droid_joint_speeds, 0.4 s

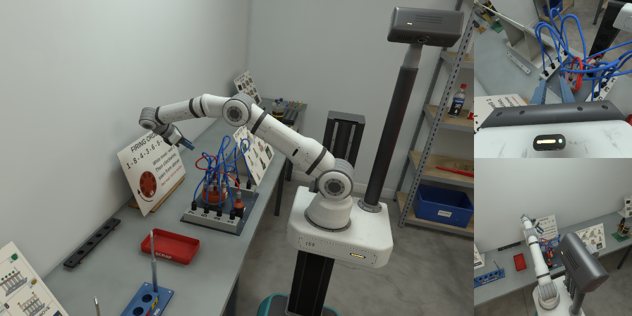R joints 93 58 53 143 -102 -41, -99 -606 1099, -57 49 -65, 71 70 -9, 26. Torso joints 589. Base. Camera 1104 -61 1716, -86 -24 -45, -30 95 6

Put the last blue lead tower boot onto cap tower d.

[0.17, -0.26, 0.28, -0.09, -0.26, -0.13, 0.76, 0.000, 0.000, 0.000, 0.000]
